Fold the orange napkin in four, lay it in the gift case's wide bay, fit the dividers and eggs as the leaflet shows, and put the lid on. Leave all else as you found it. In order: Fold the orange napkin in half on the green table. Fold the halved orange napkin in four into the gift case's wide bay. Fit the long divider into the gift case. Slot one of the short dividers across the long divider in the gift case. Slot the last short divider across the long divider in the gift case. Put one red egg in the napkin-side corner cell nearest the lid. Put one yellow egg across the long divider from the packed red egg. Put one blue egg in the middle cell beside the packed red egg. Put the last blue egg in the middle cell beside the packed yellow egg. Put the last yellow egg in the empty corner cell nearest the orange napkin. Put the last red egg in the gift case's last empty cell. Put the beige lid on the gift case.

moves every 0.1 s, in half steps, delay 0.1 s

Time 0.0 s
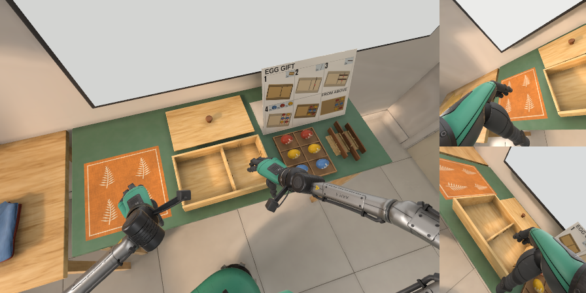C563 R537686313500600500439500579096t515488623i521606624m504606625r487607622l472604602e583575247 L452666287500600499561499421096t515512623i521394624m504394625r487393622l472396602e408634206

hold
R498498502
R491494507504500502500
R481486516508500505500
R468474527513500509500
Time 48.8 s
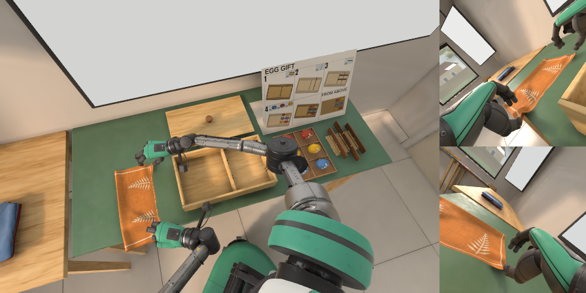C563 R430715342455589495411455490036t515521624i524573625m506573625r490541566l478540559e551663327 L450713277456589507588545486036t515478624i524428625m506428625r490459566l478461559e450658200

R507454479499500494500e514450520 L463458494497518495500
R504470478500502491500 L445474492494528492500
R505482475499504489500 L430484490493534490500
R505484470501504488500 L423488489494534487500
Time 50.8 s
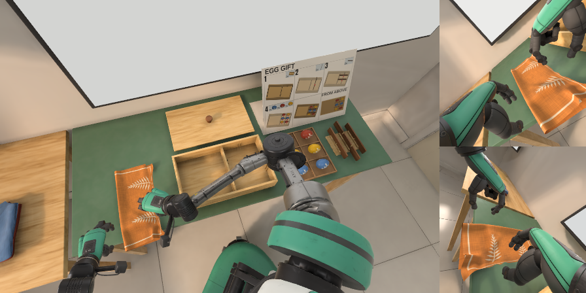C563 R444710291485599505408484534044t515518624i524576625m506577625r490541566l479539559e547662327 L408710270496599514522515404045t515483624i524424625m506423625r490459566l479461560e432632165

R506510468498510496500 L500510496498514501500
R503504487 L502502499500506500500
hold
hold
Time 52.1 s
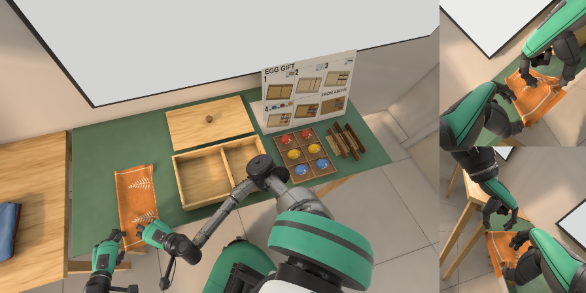C563 R440720270464591518417459539044t515517624i524576625m506577625r490541566l479539559e537678314 L418719265495591540510541409045t515483624i524424625m506423625r490459566l479461560e436648150

R496542484516500537500 L519540493539500503500e519554484
R503542501518500536500 L506542499539500503500e513542509
R504536513518500536500 L499538507539500503500
R502528521517500534500 L496530513538500505500
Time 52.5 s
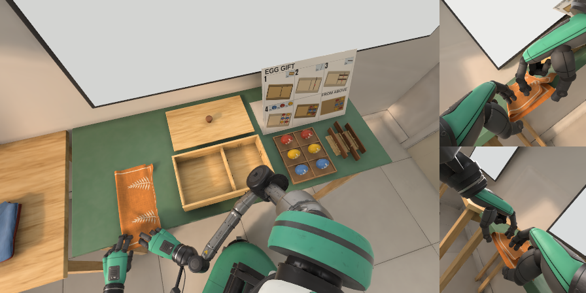C563 R439728269441576528431435533044t515517624i524576625m506577625r490541566l479539559e540684309 L420727266492576565509565425045t515483624i524424625m506423625r490459566l479461560e439658150

R501518524515500530500 L496518518533500504500
R499508525512500523500t500502500i500499500m500499500 L495508521526500503500t500498500i500502500m500502500
R499500521507500514500t500505500i500496500m500495500 L495500516514500502500t500495500i500505500m500505500
R498492514 L496494511505500502500t500495500i500505500m500505500
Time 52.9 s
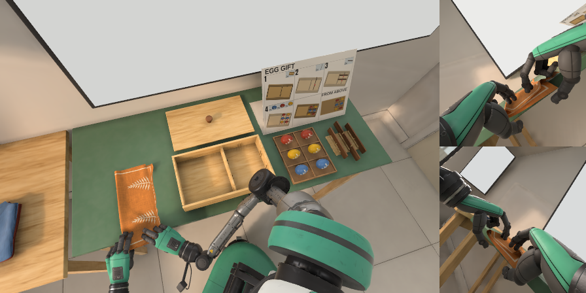C563 R438730274430563534443422527043t515518624i524575625m506576625r490541566l479539559e541686308 L419729270491562578507578438043t515482624i524425625m506424625r490459566l479461560e441665156

R501488506t500504500i500496500m500495500 L496488506t500496500i500505500m500505500
R501484502t500503500i500496500m500495500e498490510 L498484501t500496500i500505500m500505500
R503484501t500503500i500496500 L499484498i500505500m500505500
R504484500t500503500i500496500m500496500 L500484496t500496500i500505500m500505500
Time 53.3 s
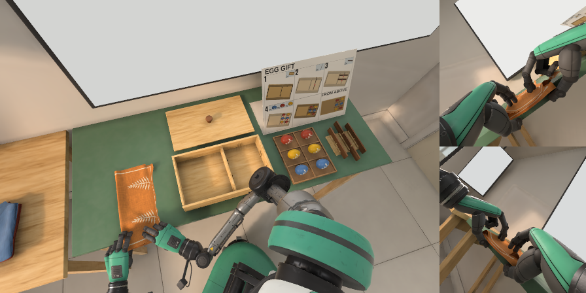C563 R438728275429561534444421526032t515523624i524570625m506569625r490541566l479539559e541684309 L418727271490562578507579439031t515477624i524431625m506431625r490459566l479461560e441665157

R504486498t500503500i500496500m500495500 L500486496t500496500i500505500m500505500
R504488498t500503500i500496500 L501488497t500496500i500505500m500505500
R504490498t500503500i500496500m500495500 L500490496t500496500i500505500m500505500
R504492498t500504500i500496500m500495500 L502492495t500496500i500505500m500505500
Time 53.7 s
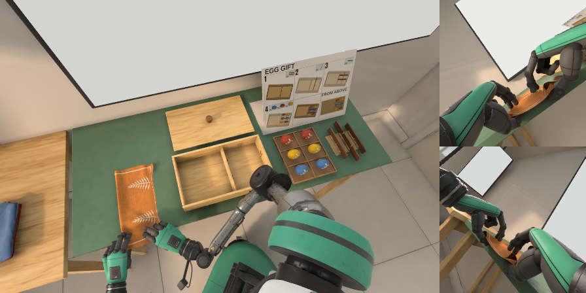C563 R439725275429562534444421526023t515526624i524565625m506564625r490541566l479539559e542683310 L418724270490562578507579439021t515472624i524437626m506437625r490459566l479461560e441663154

R504494498i500496500m500495500 Lt500496500i500506500m500505500
Rt499504500i500496500m500495500 L501498497t500496500i500506500m500506500
R504498500t499504500i500496500m500495500 L499498498t500496500i500506500m500506500
R504500500t500504500i500496500m500495500 L499498498t500495500i500506500m500506500
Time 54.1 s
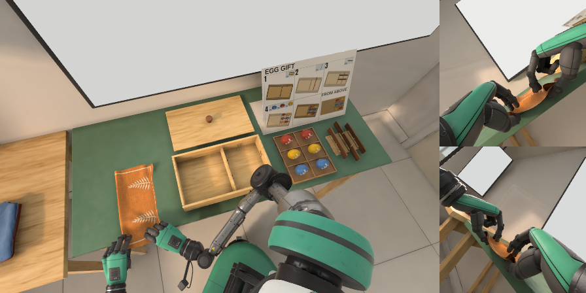C563 R440724275429562534444421526014t515531624i524560625m506558625r490541566l479539559e542683311 L418723270490562578507579439009t515468624i524444626m506444626r490459566l479461560e441663153

R504502500t500504500i500495500m500495500 L501500497t500495500i500506500m500506500
R503502501t500504500i500495500m500495500 L501502497t500495500i500506499m500506500
R503502501t500504500i500495500m500495500 L501504497t500495500i500505499m500506500
Rt500504500i500495500m500495500 Lt500494500
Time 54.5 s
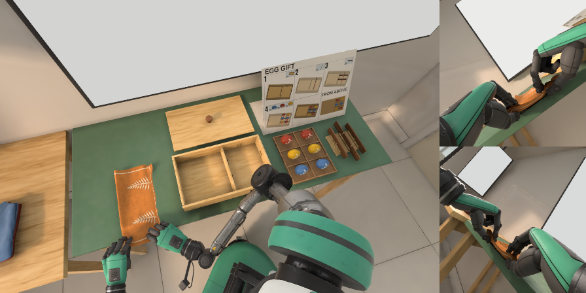C563 R441724275429562534444421526003t515535624i524555625m506552625r490541566l479539559e543683311 L418723269490562578507579439000t515464625i525450626m506450626r490459566l479461560e441663153

R502502499t500504500i500495500m500495500 Lt500493500i499503499
Rt500505500i500494499 Lt500492498i498504499m499505498
Rt500506499 Lt501487496i498506498m499507496r500500498l500499498
R500498500t500504499i499497499 L500498500t501483494i497508497m499509495r500500497l501500497
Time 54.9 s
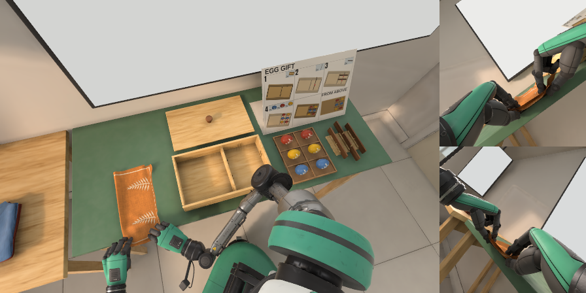C563 R441725275429562534444421526000t515536625i524551626m506550627r490541566l479539559e543683311 L418724269490562578507579439000t515464626i524451625m507451627r490459566l479461560e441663153

R499482503498500496500t501509497i498496498m499494497 L497482504497500499500
R497460508496500493500t501513496i498494498m499492496r500500497l500500498 L495462507493500499500t501483494r500500497l501500497
R496448511495500489500t501516495i498492497m499491495 L496448511488500499500r500500497e486462485
R498446510495500489500r500500497l501500497 L498444510488500499500l500500498e486460485
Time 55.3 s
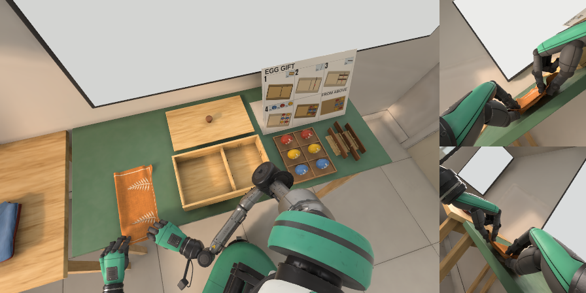C563 R440720276431565533442424528000t515536625i524551626m506549627r490541564l479539558e543682312 L418719270491564576507576436000t515464626i524452625m508451627r490460562l479461556e440660152

R497448508496500491500r500500497l501501497 L498448510488500499500r500500497l500500498
R497454508496500491500 L497456508490500498500l500500498
R500470504r500500497l500500498e496482515 L496470506493500499500r500499497l500499498
R501488502r500500497l500500498e497490508 Ll500499498
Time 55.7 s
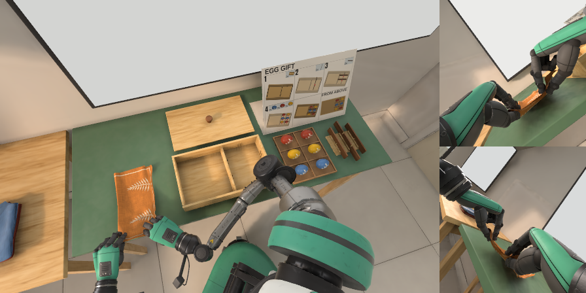C563 R440709278436571531436429530000t515536625i525550626m506549627r490541561l479540555e544676317 L417708272492571570508571430000t515464626i524452625m508451627r490460559l479461553e437653148

Rl500500498 Lr500499498
Rr500501497l500501498 Ll500499499
Rl500501498 Lr499499498l500499499
hold
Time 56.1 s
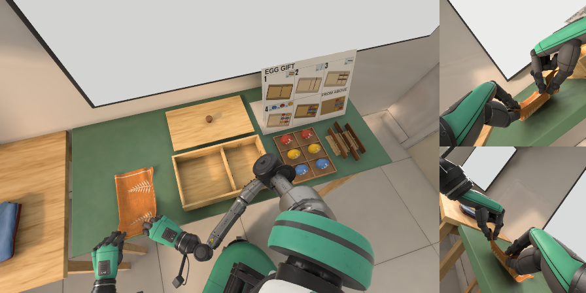C563 R440709278436571531436429530000t515536625i525550626m506549627r490541558l479540553e544676317 L417708272492571570508570430000t515464626i524452625m508451627r491459557l479459552e437652148

Rr499501499l500501499 Lr499499499l500499499
Rl500501499 Lr500499499
hold
Rr500501499
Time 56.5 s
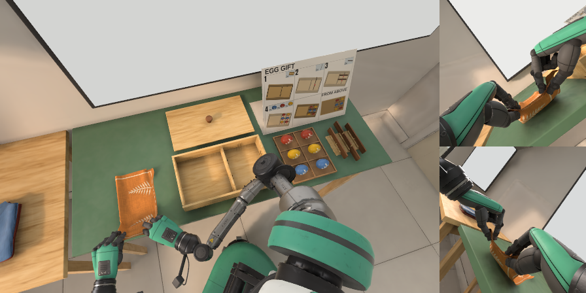C563 R440709278436570531436429530000t515536625i525550626m506549627r490542557l478542551e544676317 L417708272492571570508571430000t515464626i524452625m508451627r490458556l478458551e437652149

R499492503499498498500 L499492503498498501500r500499500
R497484508497496495500 L498484505496496500500
R498478510496496493500 L498478505495496498500
R499476512496496493500 L497476508493496499500
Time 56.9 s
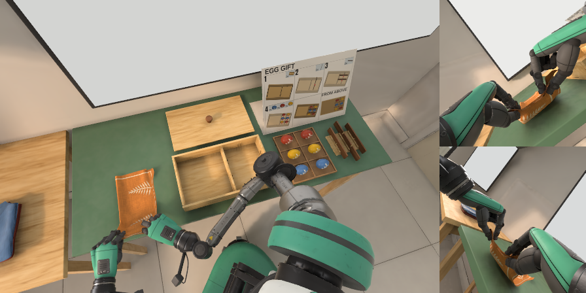C563 R439707279437572529434431530000t515536625i525550626m506549627r490543556l478542551e544675319 L417706273491572568510569428000t515464626i524452625m508451627r490457556l478458551e437653148

R498476510498496492500 L503476514493496499500
R496476511498496492500 L506474517493496499500e530570489
R496472511496494493500 L501470511491496500500e549598487
R495458516495492489500 L493462504488492499500
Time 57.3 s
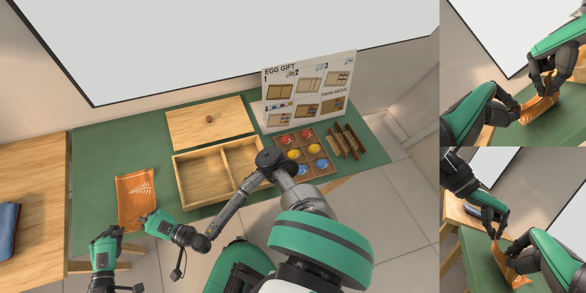C563 R439702281441577525429436529000t515536625i525550626m506549627r490543556l478542551e545670322 L418700275490577563513564424000t515464626i524452625m508451627r490457556l478458551e443665146

R493448521493490486500 L491448509486490498500
R493442526494488483500 L490440516483488497500
R490426530492488479500e502434530 L491424522480486496500
R489410532492486475500e497426530 L493408526475486495500
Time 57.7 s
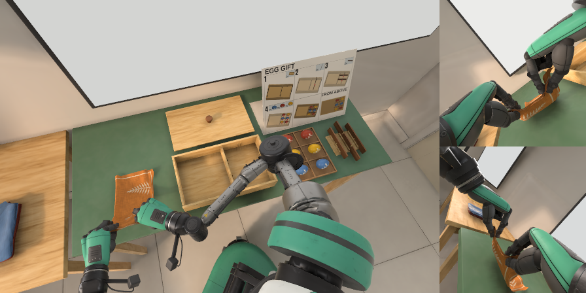C563 R437692285448584518421445526000t515536625i525550626m506549627r490543556l478542551e546663327 L416691277488583554519555419000t515464626i524452625m508451627r490457556l478458551e447672149

R489402532493486472500e493428526 L493400526472486494500
R490400530493486472500e487436520 L494400523472486494500
R489398528493486472500i497493497e482440513 L494398519474486493500
R489398528494486474500 L495396516476484492500
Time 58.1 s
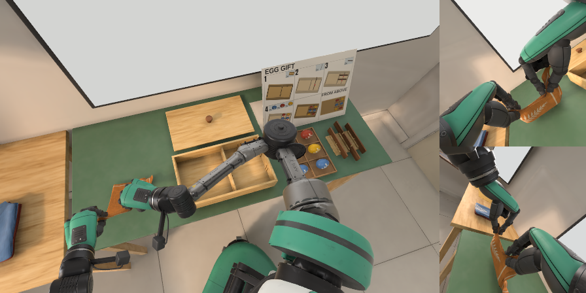C563 R435671291464593509410463521000t516537625i525550626m506549627r490543556l478542551e544648332 L415670282488593536530538412000t515464626i524452625m508451627r490457556l478458551e441664162

R491396522496482478500 L496396511479482493500
R492398520498480479500m499492496 L499398507481480494500e484420557
R492398520499480480500 L498398505483480493500
R491400518499480480500 L498400505483480493500
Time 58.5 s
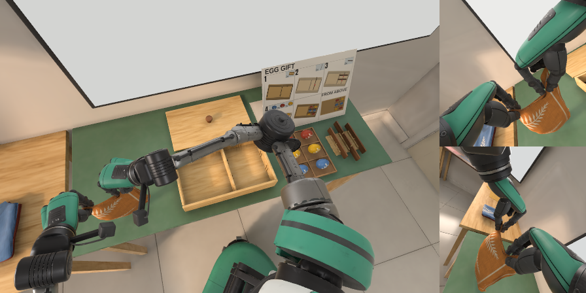C563 R433650296479598502403478509000t516538625i525552626m506549626r490543556l478542551e538638333 L415648283490598520544522413000t515464626i524452625m508451627r490457556l478458551e436648175

R494410514498482483500 L500412504485482492500
R495428512499486485500 L499428503488486495500
R497462508500492491500 L498458501495492498500
R500488504
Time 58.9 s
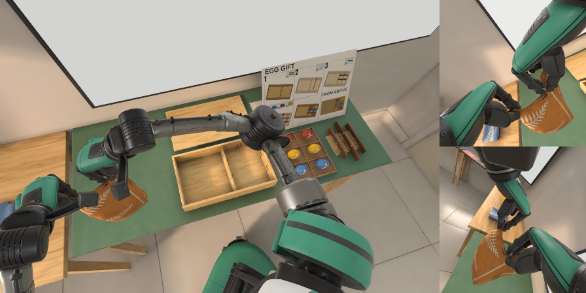C563 R432632298489599499401489497000t517538625i525552626m506548626r490543556l478542551e528630330 L416631284494599510555511417000t515464626i524452625m508451627r490457556l478458551e436633186

L496500497498500501500
L497502499
hold
hold
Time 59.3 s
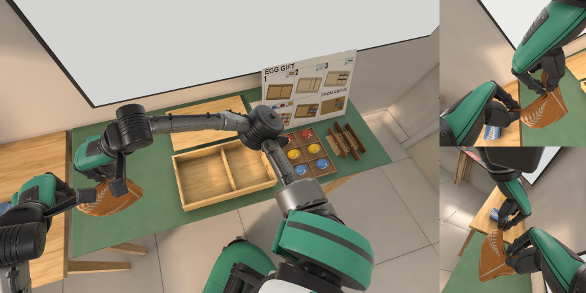C563 R432631298489599499401489496000t517538625i525552626m506548626r490543556l478542551e528629330 L416631284494599509555510417000t515464626i524452625m508451627r490457556l478458551e437631187

B500500499
B499499492
B498499478
L500502500 B498498464
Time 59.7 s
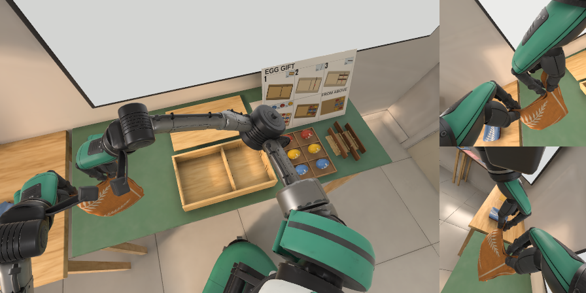C563 R434632300489599499401489498000t517538625i525552626m506548626r490543556l478542551e529629330 L417631286494599509554511416000t515464626i524452625m508451627r490457556l478458551e437631189

B497498451
B495497441
B495497433
R503502500 B495496428
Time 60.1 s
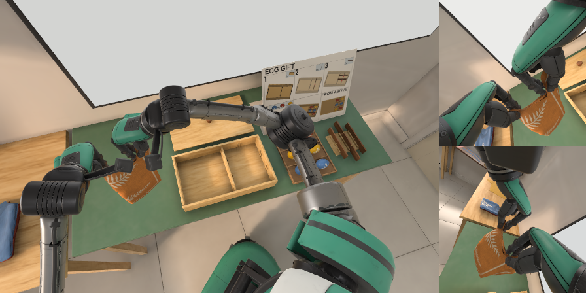C563 R451632315489599501401489513000t517538625i525552626m506548626r490543556l478542551e548629331 L432631304496599509540510409000t515464626i524452625m508451627r490457556l478458551e437631203

B494496426
B494497428
B495497432
B496497440
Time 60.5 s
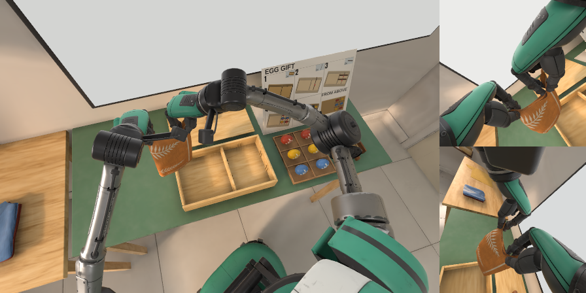C563 R480631332490599503407489534000t517538625i525552626m506548626r490543556l478542551e576629326 L459631325497599510520510403000t515464626i524452625m508451627r490457556l478458551e441631225

B497498452
B498498465
B498499479
hold
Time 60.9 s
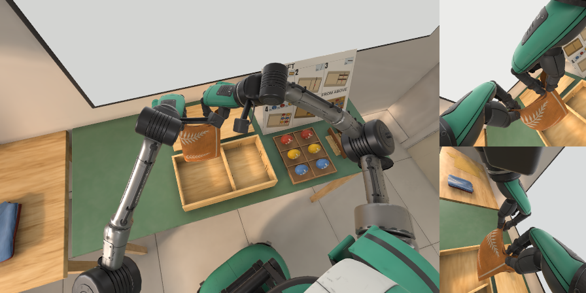C563 R498631339490599504412489546000t517538625i525552626m506548626r490543556l478542551e597629319 L477631335499599510507510401000t515464626i524452625m508451627r490457556l478458551e447631241

hold
hold
hold
hold
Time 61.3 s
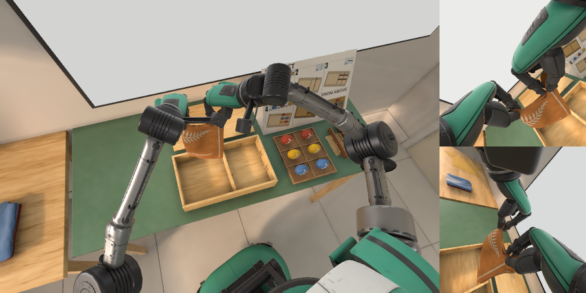C563 R498631339490599505412489546000t517538625i525552626m506548626r490543556l478542551e597629319 L477630335499599510507511401000t515464626i524452625m508451627r490457556l478458551e447631241

hold
hold
hold
R500500500500500500500 L500500500500500500500
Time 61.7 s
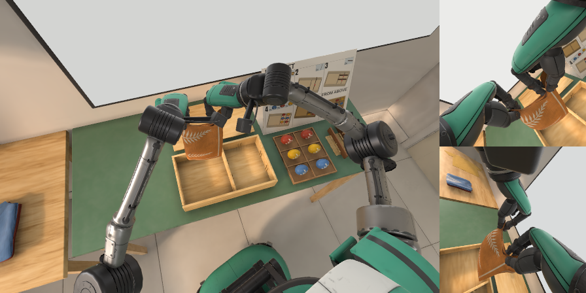C563 R498631339490599505412489546000t517538625i525552626m506548626r490543556l478542551e597629319 L477630335499599510507511401000t515464626i524452625m508451627r490457556l478458551e447631241

R500500500
L500500500
hold
hold
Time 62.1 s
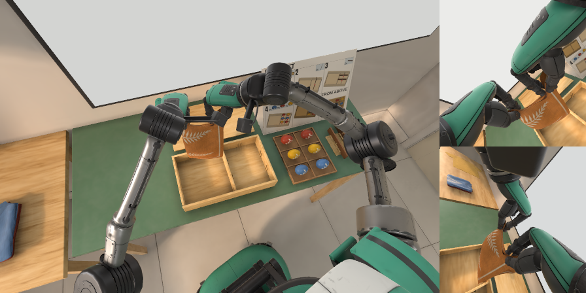C563 R498631339490599505412489546000t517538625i525552626m506548626r490543556l478542551e597629319 L477630335499599510507510401000t515464626i524452625m508451627r490457556l478458551e448630241

hold
hold
hold
R492506504499500494500 L490504501497494501500
R484508506497498491500 L481506500494488498500
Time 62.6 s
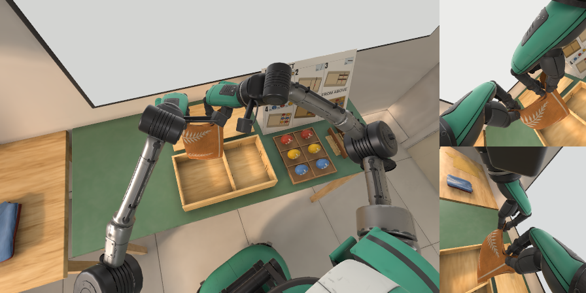C563 R498631339490599504412489546000t517538625i525552626m506548626r490543556l478542551e597629319 L477630335499599510508510401000t515464626i524452625m508451627r490457556l478458551e448630241

R476508511495496489500 L474508500489484498500
R473508511495496489500 L474508500489482498500
R479510510498496489500 L478506500491484499500
R486508507498498492500 L483506501493488500500
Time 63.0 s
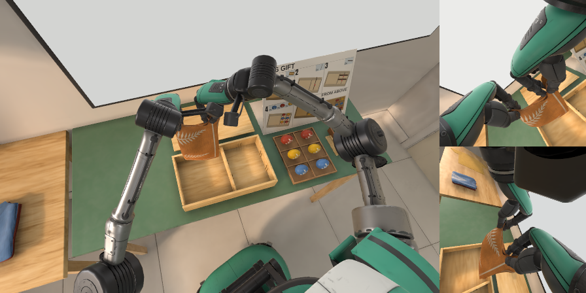C563 R493633340498600501410498543000t517538625i525552626m506548626r490543556l478542551e588628320 L472632334500600502521502402000t515464626i524452625m508451627r490457556l478458551e449628242

R493504503499500494500 L490502501496494499500
R499504502 L496500499
hold
hold
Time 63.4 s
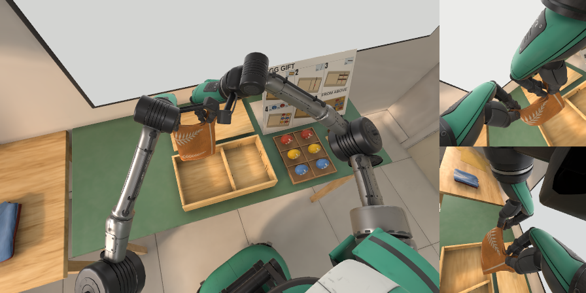C563 R492633340500600500409500542000t517538625i525552626m506548626r490543556l478542551e586627320 L471632334500600500524500403000t515464626i524452625m508451627r490457556l478458551e449627242

hold
hold
hold
hold
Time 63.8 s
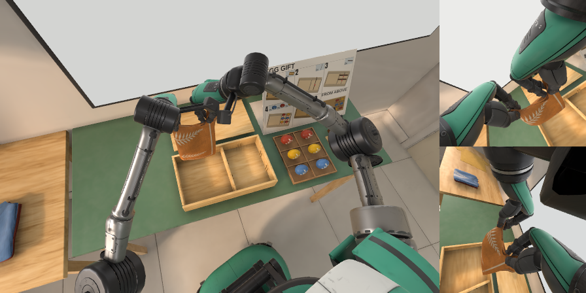C563 R492633340500600500409499542000t517538625i525552626m506548626r490543556l478542551e586627320 L471632334500600500524500403000t515464626i524452625m508451627r490457556l478458551e449627242

hold
hold
hold
R501528510497500493500 L496522507496500499500
R499552516495500489500 L494544513489500498500
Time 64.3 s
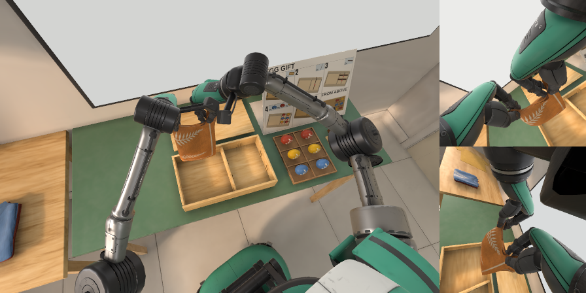C563 R492633341500600500409500542000t517538625i525552626m506548626r490543556l478542551e586627320 L471632334500600500524500403000t515464626i524452625m508451627r490457556l478458551e449627242

R496564521494502487500 L493556517487500498500
R496564521494502487500 L494556520488500499500
R496560524497502491500 L493552522493500500500
R497556522499500494500 L491550521496500499500
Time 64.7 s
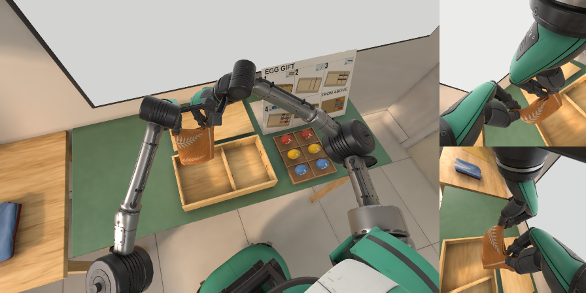C563 R491645344508600496410509542000t517538625i525552626m506548626r490543556l478542551e584630320 L470643338502600491524491403000t515464626i524451625m508451627r490457556l478458551e452630244

R502552508 L496548507
R506550492 L501546491
R510544473e527516499 L505538470502502501500
R515534459502502501500 L510530456
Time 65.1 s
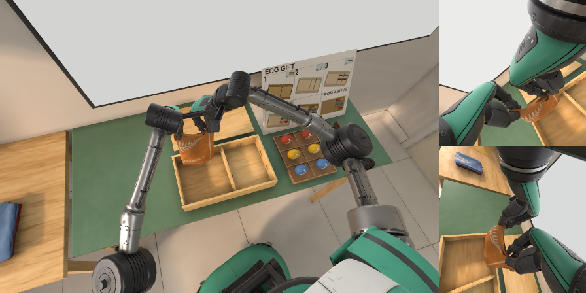C563 R491656343509600496410510542000t517538625i525552626m506548626r490543556l478542551e586635320 L470654337502599490524490404000t515464626i524451625m508451627r490457556l478458551e451636243

R519528450 L514526447504502501500e459534464
R520526448502502504500 L515522445506500502500
R519524450502500504500 L514520447504500501500
R517522456501500503500 L512520453503502499500
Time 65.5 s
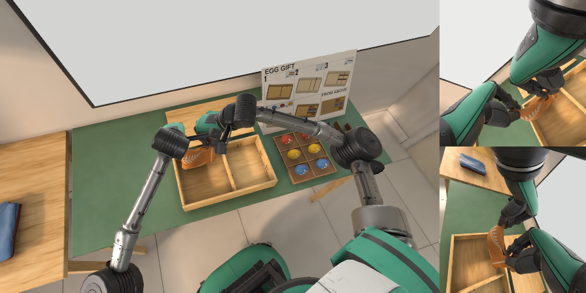C563 R494661333505600497410506542000t517538625i525552626m506548626r490543556l478542551e594638319 L473658326501600494525494403000t515464626i524451625m508451627r490457556l478458551e444643236

R510516473 L507512471503502499500
L501504488
R503506499501500498500
hold
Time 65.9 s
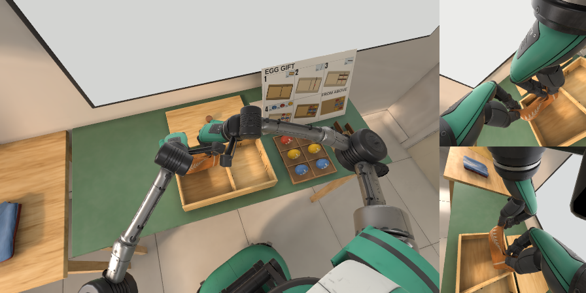C563 R495662329504600497410505542000t517538625i525552626m506548626r490543556l478542551e596639319 L474660323501600495524495403000t515464626i524451625m508451627r490457556l478458551e442646233

hold
R503504502
hold
hold
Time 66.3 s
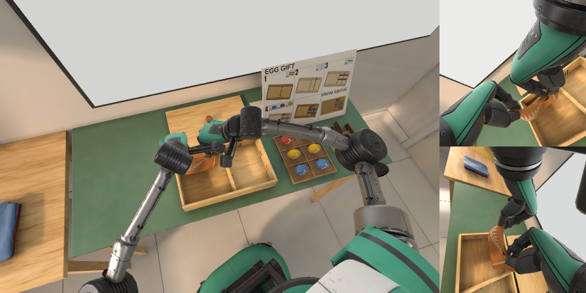C563 R495662329504600498409505542000t517538625i525552626m506548626r490543556l478542551e596639319 L474660323501600495524495403000t515464626i524451625m508451627r490457556l478458551e442646233

hold
hold
hold
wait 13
R507522486504502505500 L507518483506500502500
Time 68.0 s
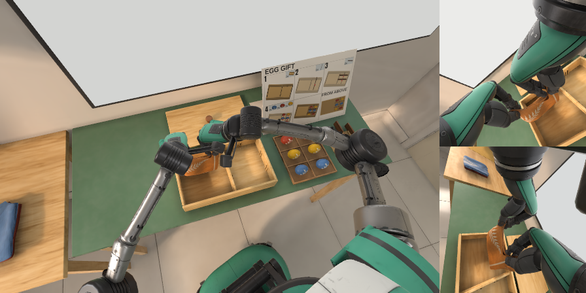C563 R495662329504600498409505542000t517538625i525552626m506548626r490543556l478542551e596639319 L474660323501600495524495403000t515464626i524451625m508451627r490457556l478458551e442646233

R512540467505502511500 L513536466513502502500
R516548458507502512500 L518546454515502503500
R515546455507502512500 L518544452513502502500
R515546455504502508500 L516542451511502502500
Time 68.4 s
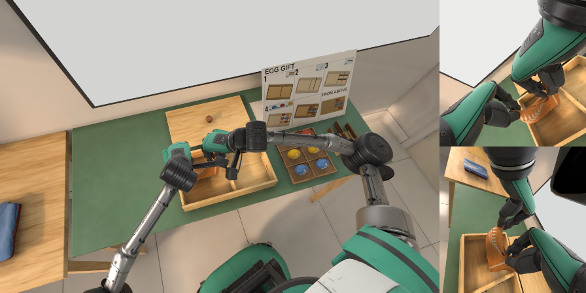C563 R497668324498600501410498543000t517538625i525551626m506548626r490543556l478542551e602642317 L476666318499600502524503403000t515464626i524451625m508451627r490457556l478458551e438651227

R513542456503500507500 L515540452506502502500
R513542456501500506500 L514540454504502501500e484520458
R515542455502500504500 L515542455503500499500
R514542457 L515542455503500499500
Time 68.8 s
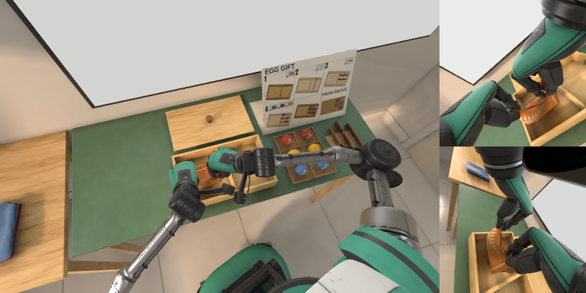C563 R500677314492600504410491543000t517538625i525551626m506548626r490543556l478542551e609646314 L479674308497600509523509403000t515464626i524451625m508451627r490457556l478458551e435658217

R511544457 L514542457
R511546462 L511546462
R510548466e509512494 L509548465
R509548472 L509550472
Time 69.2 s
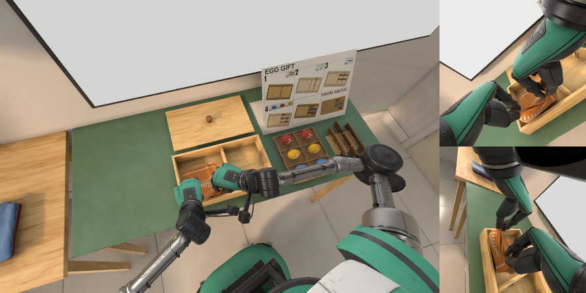C563 R503687306491600505410490543000t517538625i525551626m506548626r490543556l478542551e612650312 L482684299497599511524511403000t515464626i524451625m508451627r490457556l478458551e433663209

R506544480 L507544478
R503528488 L503526488
hold
hold
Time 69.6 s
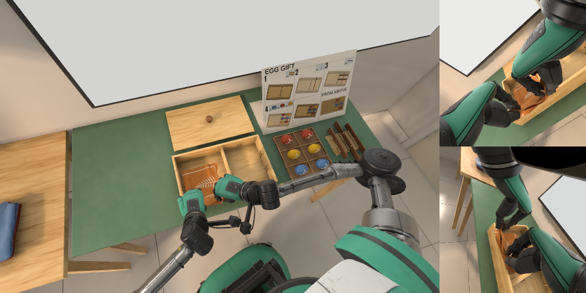C563 R504695301491600505410490543000t517538625i525551626m506548626r490543556l478542551e613653311 L484693295497599510524511403000t515464626i524451625m508451627r490457556l478458551e433666204

L500500500
hold
hold
hold
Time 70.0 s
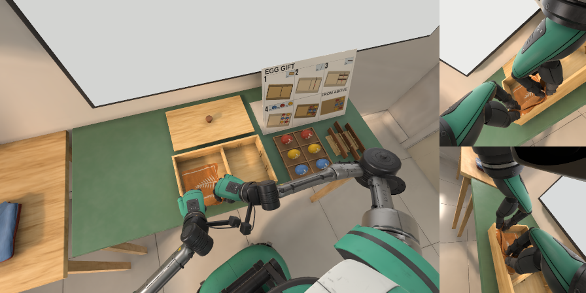C563 R504696301491600505410490543000t517538625i525551626m506548626r490543556l478542551e613653311 L484693295497599510524510403000t515464626i524451625m508451627r490457556l478458551e433666204

R490498522498498496500 L493498524494500498500
R482498546494498491500 L486498551488500497500e510486543
R479500558492500487500 L481502564483500496500e514482552
R479504561491500485500 L481508562481500497500
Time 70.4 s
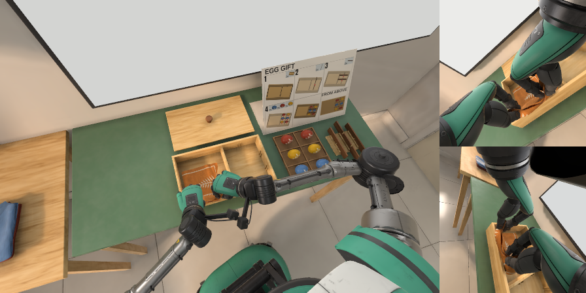C563 R502695305495600503410494543000t517538625i525551626m506548626r490543556l478542551e611652312 L482693299499600506524506403000t515464626i524452625m508451627r490457556l478458551e434665208

R481512557492500483500 L482514560482500498500
R484518554492500483500 L483520558483500496500
R483524551492500483500 L484526554483500496500
R484530549492500483500 L483534551482500495500
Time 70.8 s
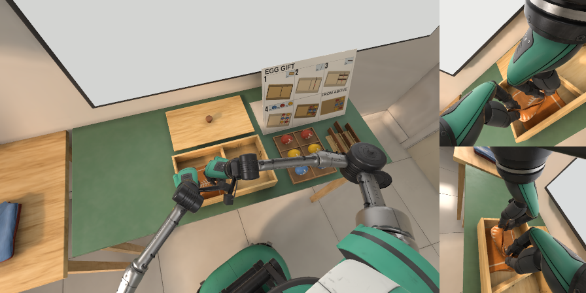C563 R498698317507600496410508542000t517538625i525551626m506548626r490543556l478542551e602652315 L479696312502600491523491403000t515464626i524451625m508451627r490457556l478458551e439663220

R485536545493500481500 L484540549481500497500
R487540542492500480500 L486544546481500497500
R489542536490500482500 L488544540482500495500
R490540529492500483500 L488542533483498496500
